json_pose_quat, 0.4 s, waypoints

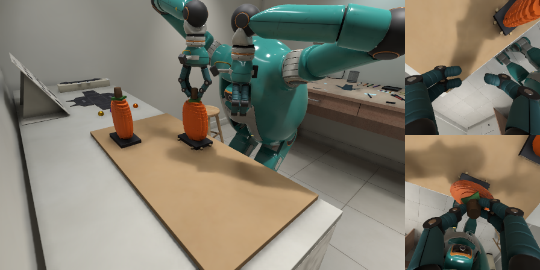R 400 45 1003, 0 0 -100, 40 -92 0, 18, tips 0 -17 145, 12 19 146, -12 17 147. L 394 233 984, 1 0 -100, -71 -71 -1, 36, tips 0 28 130, 12 -26 131, -12 -26 131. Base. Camera 853 632 1206, -57 -69 -44, -77 63 1
{"right": {"position": [0.400, 0.045, 1.003], "rotation": [0.000, 0.979, 0.203, 0.001], "gripper": 0.018, "thumb": [0.000, -0.017, 0.145], "index": [0.012, 0.019, 0.146], "middle": [-0.012, 0.017, 0.147]}, "left": {"position": [0.394, 0.233, 0.984], "rotation": [0.001, -0.924, 0.384, -0.004], "gripper": 0.036, "thumb": [0.000, 0.028, 0.130], "index": [0.012, -0.026, 0.131], "middle": [-0.012, -0.026, 0.131]}, "base": [0.000, 0.000, 0.000]}

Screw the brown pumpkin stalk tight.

{"right": {"position": [0.399, 0.044, 1.003], "rotation": [0.001, 0.899, 0.438, 0.002], "gripper": 0.029, "thumb": [0.000, -0.024, 0.146], "index": [0.012, 0.025, 0.146], "middle": [-0.012, 0.024, 0.147]}, "left": {"index": [0.012, -0.026, 0.130]}}
